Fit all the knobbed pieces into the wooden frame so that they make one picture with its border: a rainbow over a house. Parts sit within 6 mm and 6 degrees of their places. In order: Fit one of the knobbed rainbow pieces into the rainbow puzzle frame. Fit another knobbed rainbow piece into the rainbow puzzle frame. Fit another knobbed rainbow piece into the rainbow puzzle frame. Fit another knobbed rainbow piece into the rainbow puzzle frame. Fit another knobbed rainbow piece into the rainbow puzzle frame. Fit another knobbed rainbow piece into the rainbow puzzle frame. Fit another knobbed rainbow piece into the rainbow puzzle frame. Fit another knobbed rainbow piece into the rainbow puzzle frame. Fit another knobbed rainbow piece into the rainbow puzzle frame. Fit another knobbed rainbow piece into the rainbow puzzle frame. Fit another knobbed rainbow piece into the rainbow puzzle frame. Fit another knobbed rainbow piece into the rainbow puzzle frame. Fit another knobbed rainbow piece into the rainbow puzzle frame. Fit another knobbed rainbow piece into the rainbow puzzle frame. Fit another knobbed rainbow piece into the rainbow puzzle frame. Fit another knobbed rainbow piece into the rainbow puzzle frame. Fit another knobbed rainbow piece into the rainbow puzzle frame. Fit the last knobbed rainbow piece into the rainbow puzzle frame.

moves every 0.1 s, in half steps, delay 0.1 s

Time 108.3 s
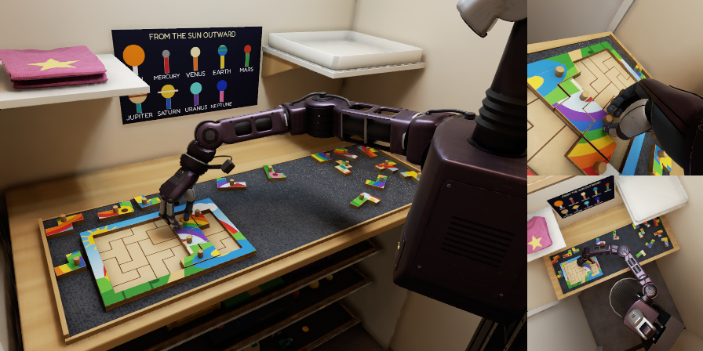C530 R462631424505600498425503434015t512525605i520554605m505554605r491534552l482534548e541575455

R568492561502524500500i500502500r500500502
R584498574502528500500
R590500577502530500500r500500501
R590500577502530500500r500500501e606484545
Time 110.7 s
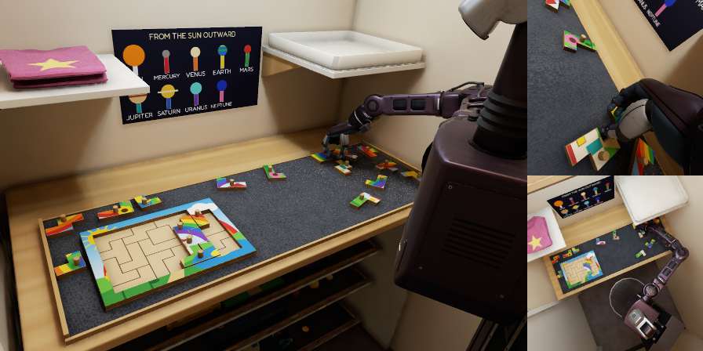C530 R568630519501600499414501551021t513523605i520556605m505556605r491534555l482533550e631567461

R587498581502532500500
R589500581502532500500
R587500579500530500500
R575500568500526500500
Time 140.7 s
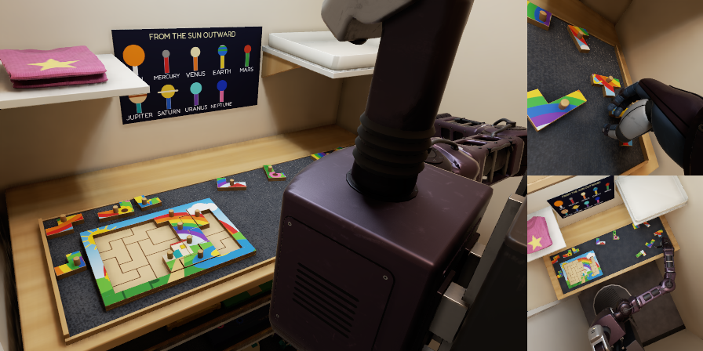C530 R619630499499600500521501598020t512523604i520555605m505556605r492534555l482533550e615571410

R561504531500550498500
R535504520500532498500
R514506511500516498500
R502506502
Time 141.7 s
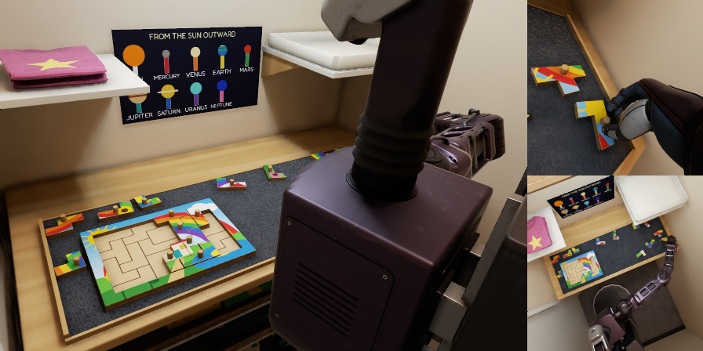C530 R629632504500600500545500589020t512523604i520555605m505556605r492534555l482533550e607570418

hold
R494498497
hold
hold
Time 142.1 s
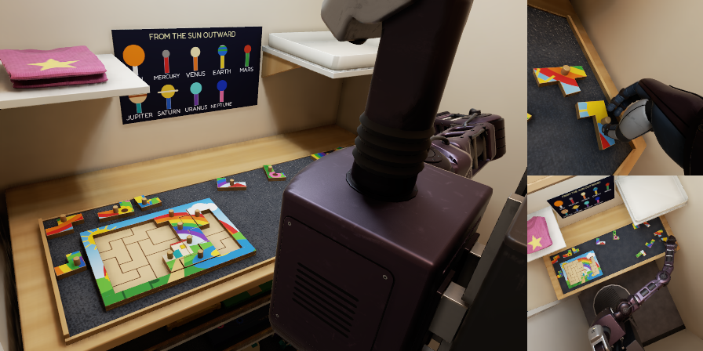C530 R628632504500600500545500589020t512523604i520555605m505556605r492534555l482533550e608570418

R496500497
R498510498
R503522496i499499500
R503524496t500503500i499498500m500498500r500500499l501500499
R499518496t500504500i500495500m500495500r499500500l501500500
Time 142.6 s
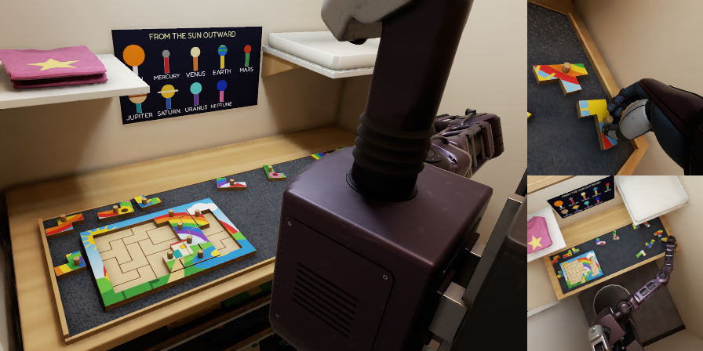C530 R629636504500600500545500589019t512523604i520555605m505556605r492534555l482533550e606570420

R499510496t500504500i500495500r500500501
R496504497t500504500i500495500m500495500r500500501l500500501
Rt500504500i500496500m500495500
hold
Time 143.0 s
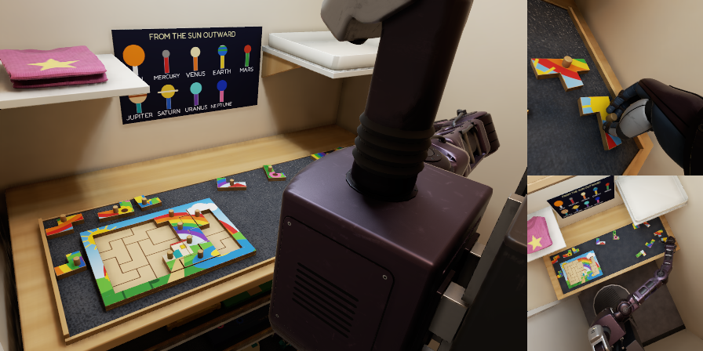C530 R629637504500600500545500589010t513528604i520550606m505551605r492534556l482533550e605571421

R497502495500500500500t500501499m500499499r500500499
Rt500502499i500499499r500500498l500500498
Rt500504499i500498499m500498499r500500497
hold
Rr500500498l500501498
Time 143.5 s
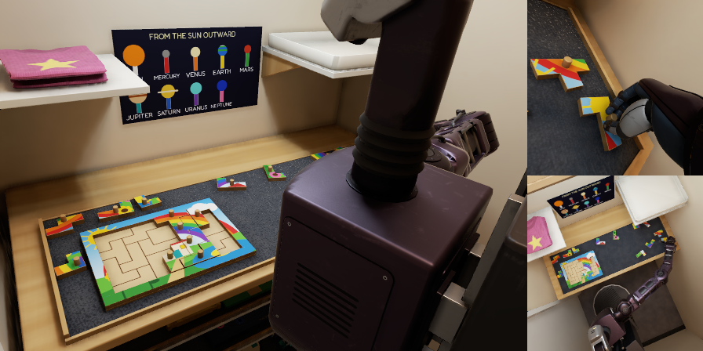C530 R629638504500600500545500589007t513529604i520548605m505549605r492534554l482533548e605571421

Rr500501498
hold
hold
R497480495
R495460495
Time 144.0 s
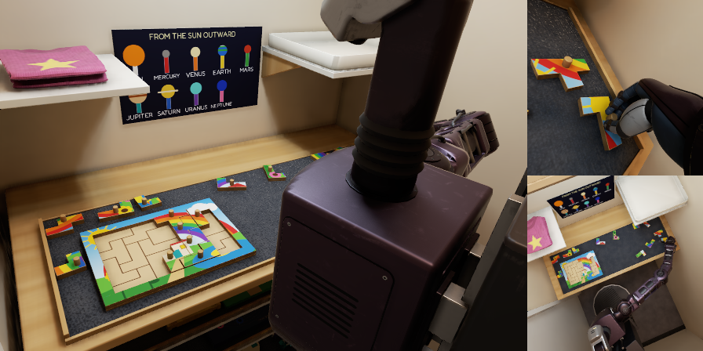C530 R629637504500600500545500589006t513530604i520548605m506549605r492535552l482534547e605570420

R486448489500498500500m500497499
R473448483500494500500
R444464474500486500500
R417484463500478500500t501503499
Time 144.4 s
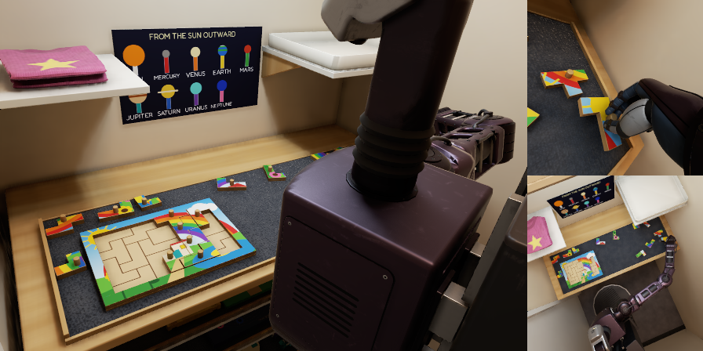C530 R624627501500600500541500591006t513530604i520547605m506549605r492535552l482534547e612569413

R396496455500474500500
R389500450500472500500
R385500449500472500500
R384502447500470502500
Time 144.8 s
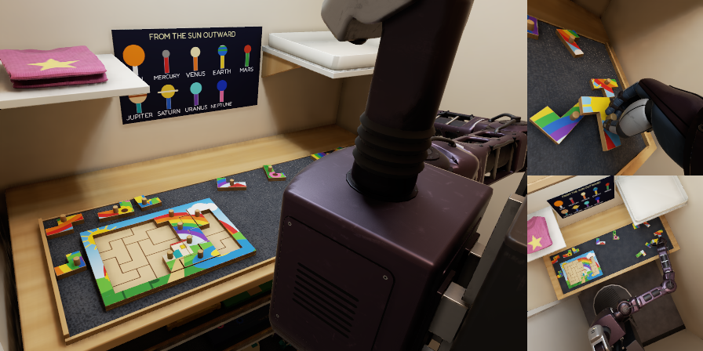C530 R602627492501600501523499597006t513529604i520547605m506549605r492535552l482534547e618568406

R385502449498470502500e506506489
R384502447498470502500
R383500449498470502500
R383502449498470502500
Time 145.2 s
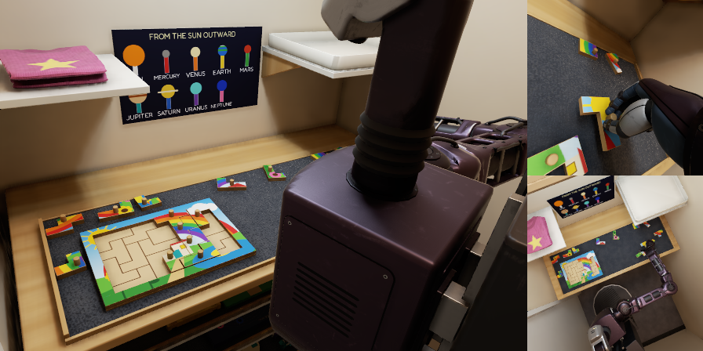C530 R580627482500600501503499600006t513529604i520547605m506549605r492535552l482534547e619568405

R383502449498470500500
R385502449500470500500
R385500449500470502500
R387500449498472502500
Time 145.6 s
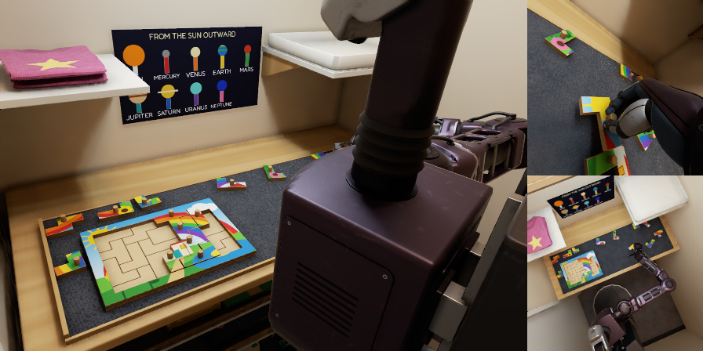C530 R554627471500600501480499598006t513529604i520547605m506549605r492535552l482534547e615568410

R387500451498472500500
R385500449500470500500t499503499
R385498449500470500500
R387498449500472500500
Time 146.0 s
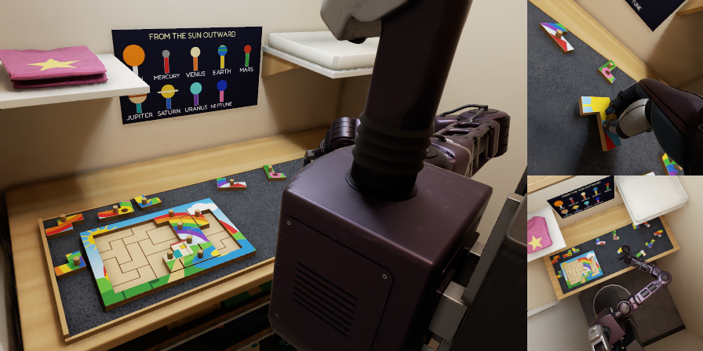C530 R534627462500600500463500593006t513529604i520547605m506549605r492535552l482534547e605567420

R387498449500472502500
R387500449500470502500
R387500449500470500500
R387500449500470500500e408496549
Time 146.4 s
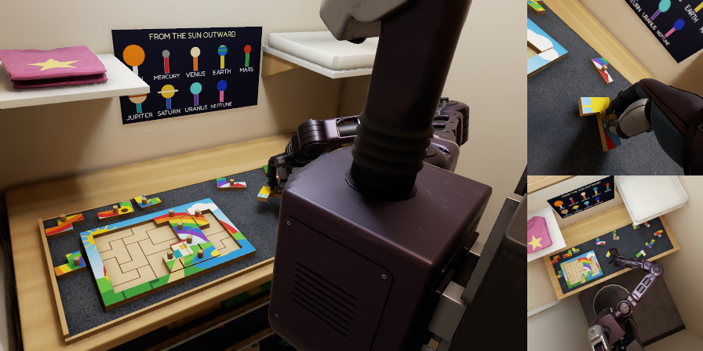C530 R511627452500600500444500583006t513529604i520547605m506549605r492535552l482534547e590568431

R387498449500472500500e405490542
R387496449500472500500e400492535
R387500449500472500500e397496528
R387500449500470502500
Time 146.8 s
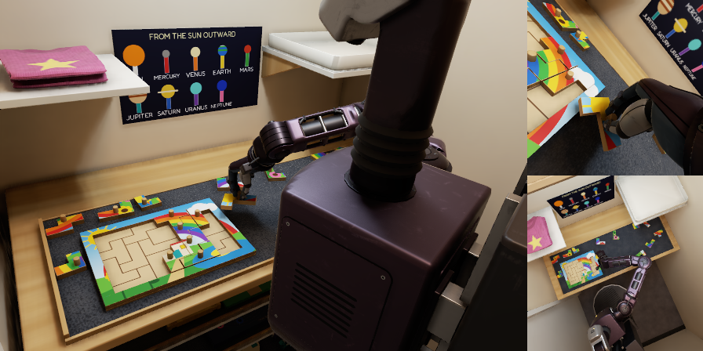C530 R488627442501600500429500570006t513529604i520547605m506549605r492535552l482534547e569567439

R389498450500470502500
R389498448500470500500
R389500448500472500500
R388498447500472502500e394500489
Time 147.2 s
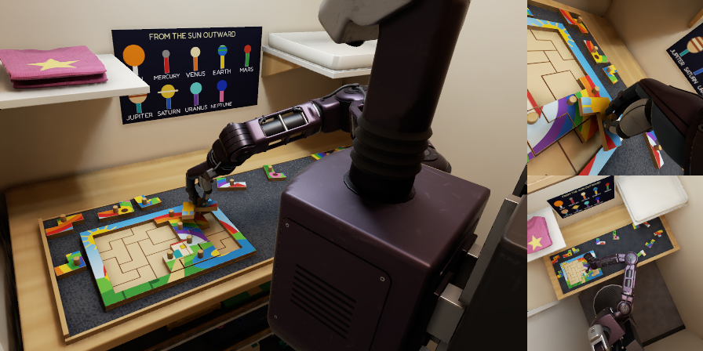C530 R465627432501600500416501554006t513529604i520547605m506549605r492535552l482534547e547567440

R388498447500472502500e397494484
R389498450500472502500
R389498450502470500500
R393498450502472500500
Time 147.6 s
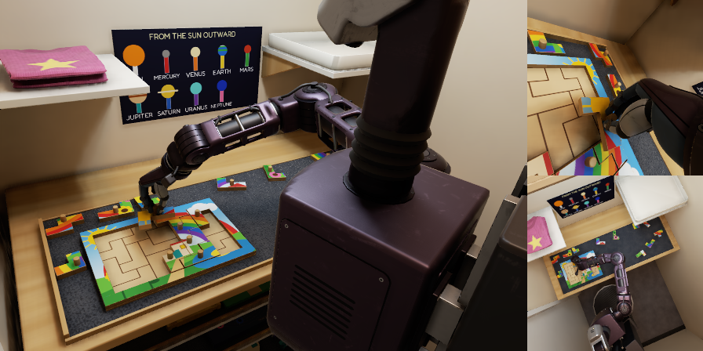C530 R442627423501600500407501536006t513529604i520547605m506549605r492535552l482534547e526567435

R406502457500476502500
R427508467500480502500
R455518480
R481524491502494502500e478510486
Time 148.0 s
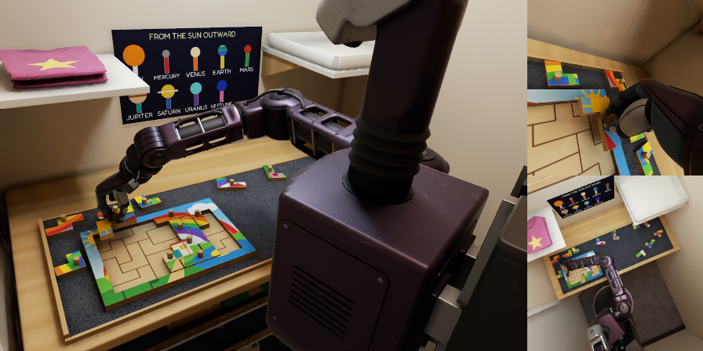C530 R426629416500600500403501522006t513529604i520547605m506549605r492535552l482534547e512570428

R496518497e494506497
R500506498500500500500
hold
hold
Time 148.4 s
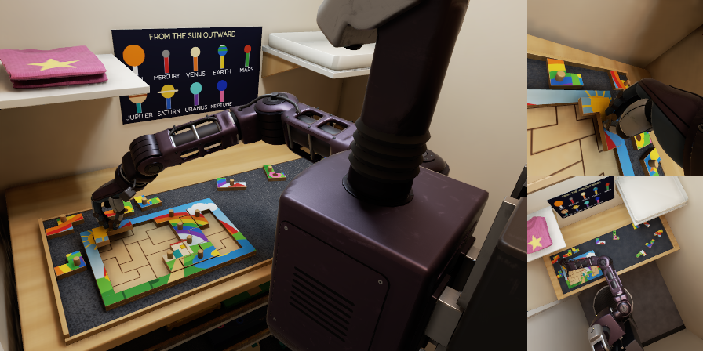C530 R425632415500600500402500522006t513529604i520547605m506549605r492535552l482534547e511570428

hold
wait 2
R504500499
hold
R504500499
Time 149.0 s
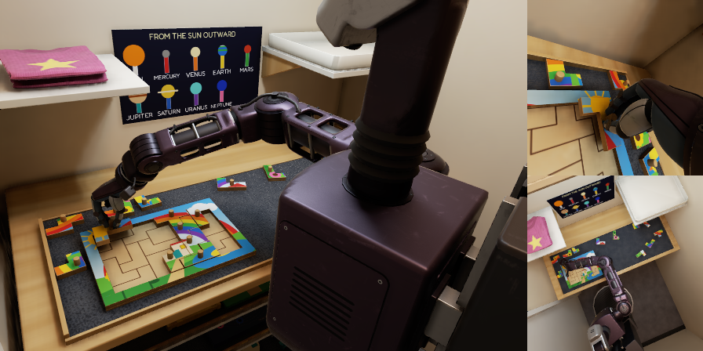C530 R426632416500600500402500522006t513529604i520547605m506549605r492535552l482534547e512570428

hold
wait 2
R501500496500498502500
R501502496497494504500
R500504498495490505500
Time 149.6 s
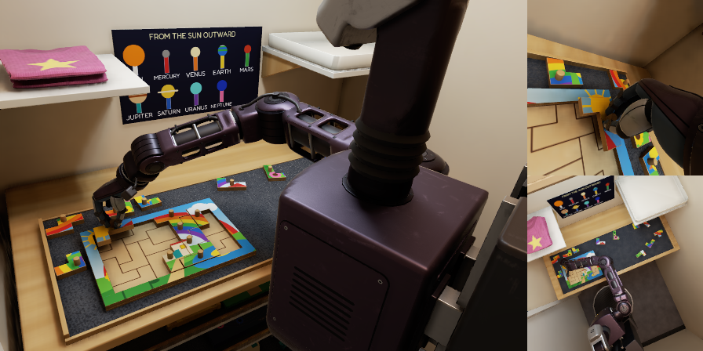C530 R426632416499600500402500521006t513529604i520547605m506549605r492535552l482534547e512571429

R500508498
R500510498
R498510498
R496508497
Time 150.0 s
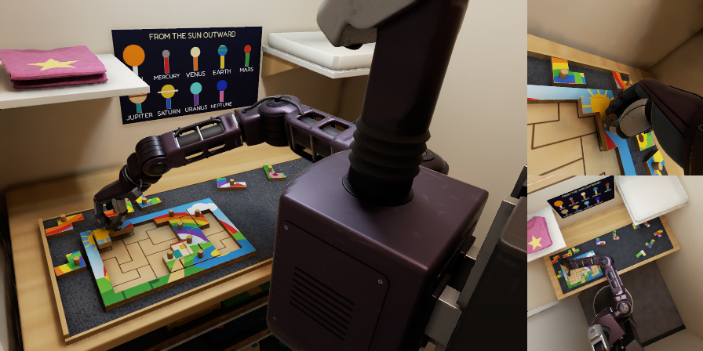C530 R426634416498600497401498517006t513529604i520547605m506549605r492535552l482534547e513573429

R496508499
R496510499
R499510496
hold
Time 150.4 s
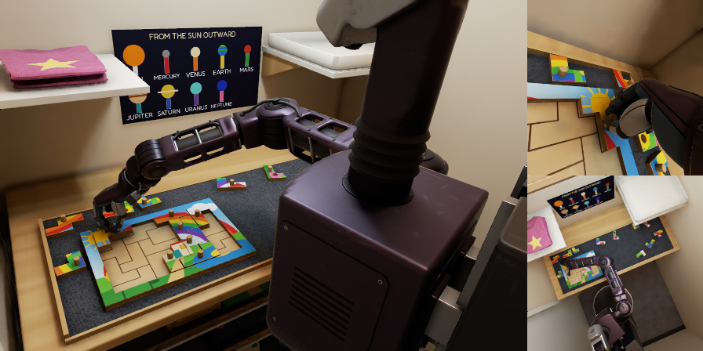C530 R425636416498600497401498517006t513529604i520547605m506549605r492535552l482534547e512574428

hold
R500500498
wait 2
Rt500502500m500499500
Rt499500500i500499500m500499500
Rt500498500i500502500m500502500
Rt500497500i500503500m500503500
Rt500497500i500503500m500503500
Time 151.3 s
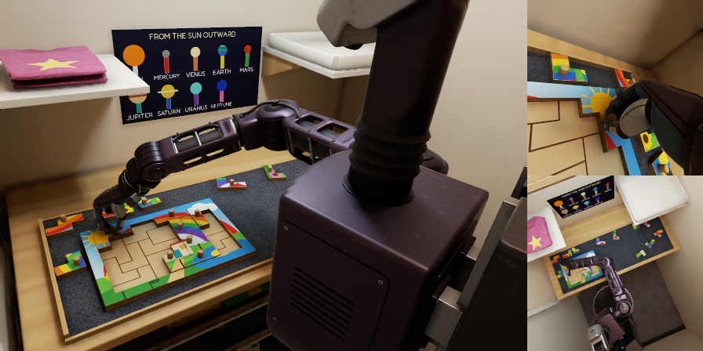C530 R425636416498600497402498517008t513528604i520549605m506550605r492535552l482534547e512574428

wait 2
Rt500498500
R500490498t500498500
R500476498m500501500
R501466504t500500501i500502500m500501500r500500501l500500501
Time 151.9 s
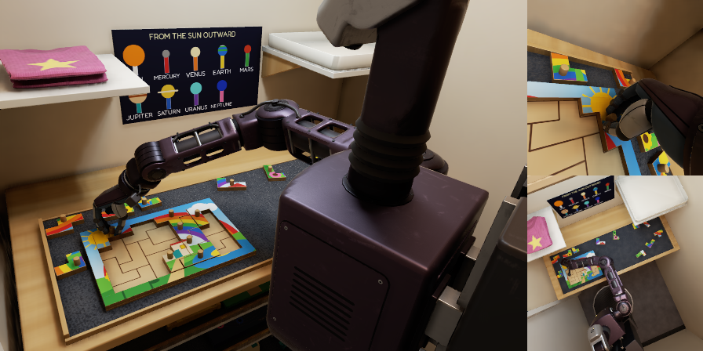C530 R425634416498600497402498517013t513525604i520550605m506552605r492535552l482534547e513573428

R505468515m500501500r500500502l500499502
R513476541500500498500t500498500i500505500m500504500r500499502
R520488569502502498500r500499502l501499502
R527496590502504498500r500500502e531498518
